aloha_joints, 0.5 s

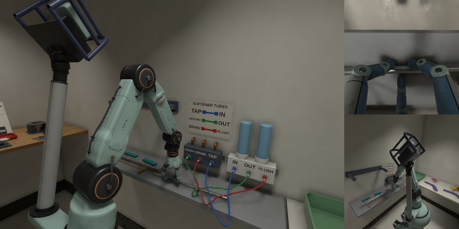R joints 8 11 127 6 24 -74, 376 -49 21, 12 0 -99, 49 87 6, 30, tips 0 -23 146, 20 12 146, -20 11 147. Torso joints 170. Base. Camera -346 -463 542, 84 51 -19, 52 -85 4
[0.135, 0.198, 2.218, 0.113, 0.415, -1.290, 0.21, 0.000, -0.023, 0.146, 0.020, 0.012, 0.146, -0.020, 0.011, 0.147, 0.170, 0.000, 0.000, 0.000]

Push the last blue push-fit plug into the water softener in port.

[0.135, 0.201, 2.213, 0.112, 0.416, -1.289, 0.21, 0.000, -0.023, 0.146, 0.021, 0.012, 0.146, -0.019, 0.011, 0.147, 0.170, 0.000, 0.000, 0.000]
